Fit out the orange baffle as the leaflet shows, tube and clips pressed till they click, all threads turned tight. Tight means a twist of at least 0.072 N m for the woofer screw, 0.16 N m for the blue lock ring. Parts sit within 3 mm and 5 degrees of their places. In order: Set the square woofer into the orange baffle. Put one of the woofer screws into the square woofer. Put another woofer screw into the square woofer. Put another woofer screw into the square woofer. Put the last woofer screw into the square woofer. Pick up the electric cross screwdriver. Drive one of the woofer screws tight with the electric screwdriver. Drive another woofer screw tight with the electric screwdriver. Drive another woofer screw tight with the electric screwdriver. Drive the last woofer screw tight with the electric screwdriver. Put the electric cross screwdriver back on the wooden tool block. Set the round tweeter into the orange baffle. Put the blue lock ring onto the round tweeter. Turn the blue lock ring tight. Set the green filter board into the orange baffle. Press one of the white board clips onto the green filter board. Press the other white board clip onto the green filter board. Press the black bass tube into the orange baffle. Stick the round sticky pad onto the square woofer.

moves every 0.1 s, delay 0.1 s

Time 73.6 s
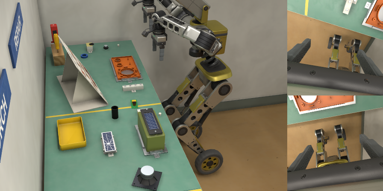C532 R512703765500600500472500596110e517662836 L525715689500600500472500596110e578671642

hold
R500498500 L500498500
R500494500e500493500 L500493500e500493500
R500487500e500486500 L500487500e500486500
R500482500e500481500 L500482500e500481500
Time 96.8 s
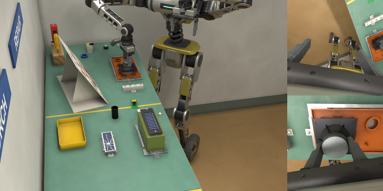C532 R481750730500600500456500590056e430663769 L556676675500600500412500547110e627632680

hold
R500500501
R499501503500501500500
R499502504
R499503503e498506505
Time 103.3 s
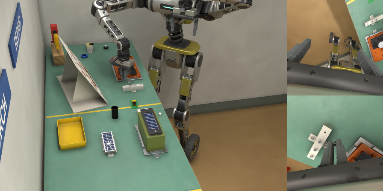C532 R477755695500600500416500554008e441670747 L556676675500600500412500547110e627633680

R489497551
R491501545
R494506531
R496509518
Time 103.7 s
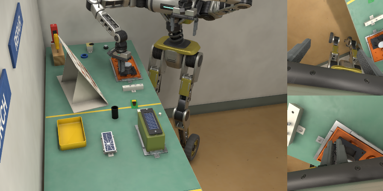C532 R473754716500600500416500554008e432667764 L556676675500600500412500547110e627633680

R498507508
hold
R500500500
Re501498498
hold
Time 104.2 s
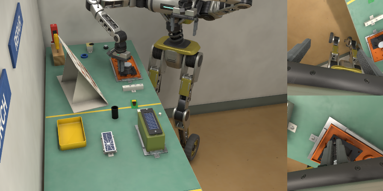C532 R472756719500600500416500554008e430668767 L556676675500600500412500547110e627633680

hold
hold
R500502500
R500504500499500499500
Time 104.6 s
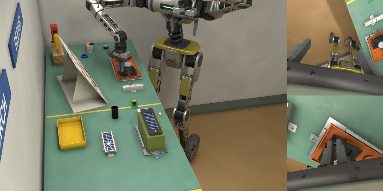C532 R472756719500600500416500554008e430667767 L556676675500600500412500547110e627633680

R501505500498500499500
R501505500498500499500
R500505500
R499505499
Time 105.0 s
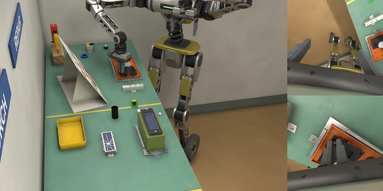C532 R473759719501600498416502554008e430669768 L556676675500600500412500547110e627633680

R500505500
R501505500
hold
R500502500
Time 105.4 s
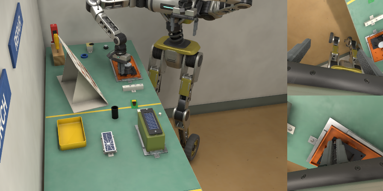C532 R473761719501600498416502554008e430670767 L556676675500600500412500547110e627633680

R500502500
R500502500
R500502500
R499502500
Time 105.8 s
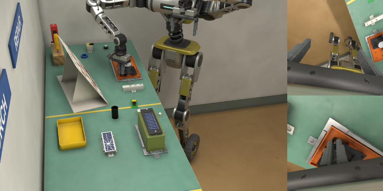C532 R473762719502600498416502554008e430670767 L556676675500600500412500547110e627633680

R499502500
R500503500
R500504500
R500504500
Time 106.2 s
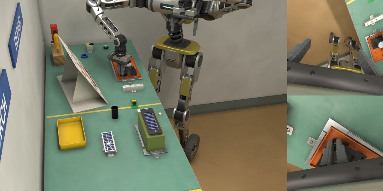C532 R472763719501600498416502554008e430671767 L556676675500600500412500547110e627633680

R500500500
hold
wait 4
R500500500500500500510
hold
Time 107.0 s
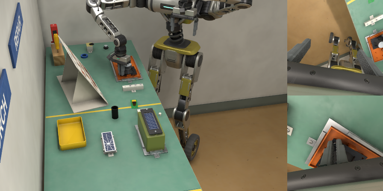C532 R472763719501600498416502554008e431671767 L556676675500600500412500547110e627633680

hold
R501495499500503500500
R501488498500506500500
R502485491500515500500
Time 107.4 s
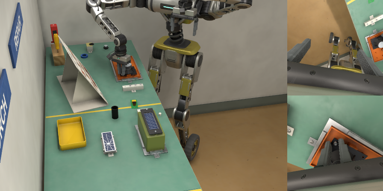C532 R473761719501600498417502556018e431671767 L556676675500600500412500547110e627633680

R505488481500525500503
R508492474501531500500
R510496472501534500500
R513498472500536500500
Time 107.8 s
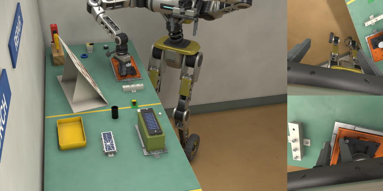C532 R475757710500600498445502584021e432670762 L556676675500600500412500547110e627633680

R516500474500536500500e515504473
R519501476501536500500e517503472
R521501478500536500500
R524502481500535500503
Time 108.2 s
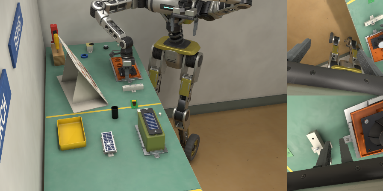C532 R483757699500600500497500600021e439672750 L556676675500600500412500547110e627633680

R526503485500535500500
R529505488500532500500
R529507490500526500500
R525510492500516500500
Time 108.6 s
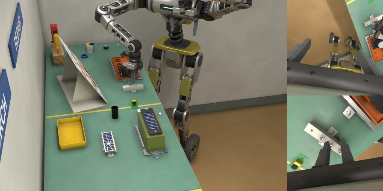C532 R495759692499600500545500589024e447676741 L556676675500600500412500547110e627633680

R518512494
R510509497
hold
hold
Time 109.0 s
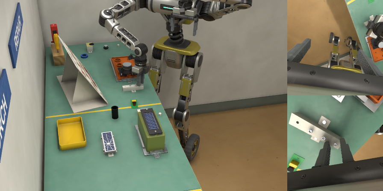C532 R501763690499600500554500584024e453679735 L556676675500600500412500547110e627633680

R500500501
hold
R500500500500500500493
hold
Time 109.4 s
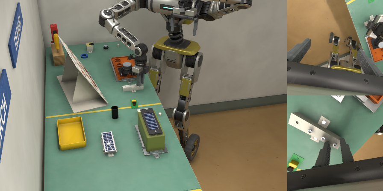C532 R501763690499600500554500584023e453680735 L556676675500600500412500547110e627633680

R500500500500500499483
hold
hold
hold
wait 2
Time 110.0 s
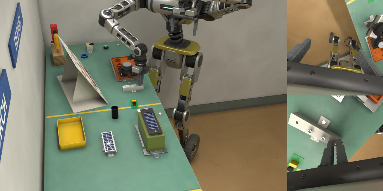C532 R501763690500600500554500584008e452680736 L556676675500600500412500547110e627633680

R500492501
R499484504
R496482516
R492485531
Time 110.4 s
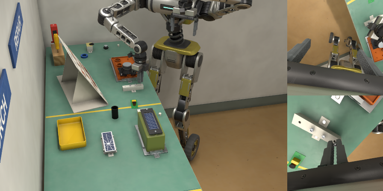C532 R501758692500600500554500584008e451678736 L556676675500600500412500547110e627633680

R489489544
R487493551
R488497550e477491530
R489501544e482495527
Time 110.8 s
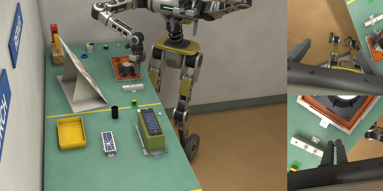C532 R495754714500600500554500584008e439672750 L556676675500600500412500547110e627633680

R492506531
R496509519
R499506508
R499502502
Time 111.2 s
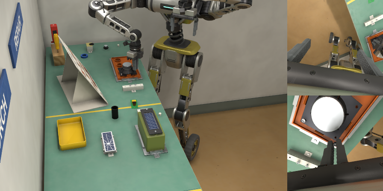C532 R493756724500600500554500584008e435673756 L556676675500600500412500547110e627633680

hold
hold
hold
R500502500
R500504500501500501500
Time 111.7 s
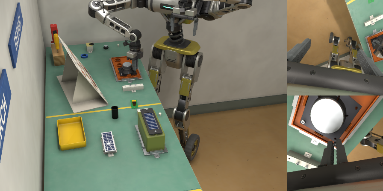C532 R493756724500600500554500584008e435673757 L556676675500600500412500547110e627633680

R500505500
R500505500
R500505501501500500500
R500505501
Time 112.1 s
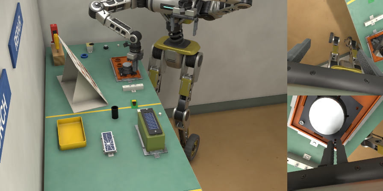C532 R493759724499600501554499584008e436675756 L556676675500600500412500547110e627633680

R501505500
R501505500
R500503500
R499502500
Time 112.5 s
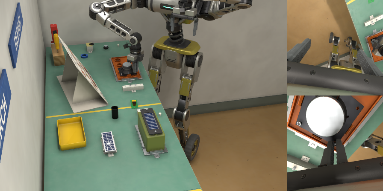C532 R493761724499600502554498584008e436676755 L556676675500600500412500547110e627633680

R500502500
R500502500
R500502499
R500502500
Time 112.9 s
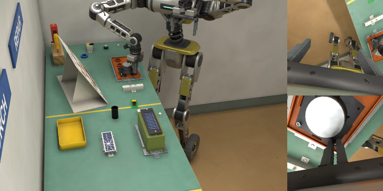C532 R493762724499600502554498584008e436676755 L556676675500600500412500547110e627633680

R500502500
R500503500
R500504500
R500504500
